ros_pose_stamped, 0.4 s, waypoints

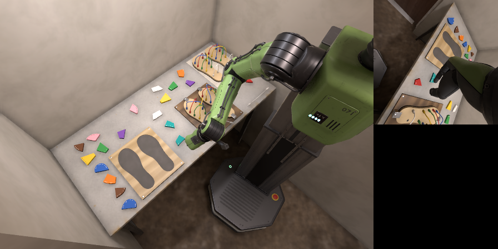R 185 -334 158, -58 -21 -79, 78 -42 -46, 9, tips 15 30 124, 16 63 125, 6 44 74, -10 40 66. Base. Camera 589 -107 1105, -40 -29 -87, -60 80 1
pose: {position: {x: 0.1847, y: -0.3343, z: 0.1579}, orientation: {x: -0.781, y: -0.533, z: 0.315, w: 0.083}}
gripper: {position: 0.0087}
thumb: {thumb_x: 0.0149, thumb_y: 0.0299, thumb_z: 0.1242}
index: {index_x: 0.0156, index_y: 0.0634, index_z: 0.1255}
middle: {middle_x: 0.0064, middle_y: 0.0439, middle_z: 0.0744}
ring: {ring_x: -0.0100, ring_y: 0.0400, ring_z: 0.0660}
base: {forward: 0.0000, left: 0.0000, turn_left: 0.000}

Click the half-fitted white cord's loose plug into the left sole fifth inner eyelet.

pose: {position: {x: 0.1856, y: -0.3347, z: 0.1572}, orientation: {x: -0.780, y: -0.533, z: 0.316, w: 0.084}}
gripper: {position: 0.0088}
thumb: {thumb_x: 0.0150, thumb_y: 0.0305, thumb_z: 0.1238}
index: {index_x: 0.0155, index_y: 0.0637, index_z: 0.1255}
middle: {middle_x: 0.0063, middle_y: 0.0438, middle_z: 0.0745}
ring: {ring_x: -0.0100, ring_y: 0.0403, ring_z: 0.0654}
base: {forward: 0.0012, left: 0.0000, turn_left: -0.111}
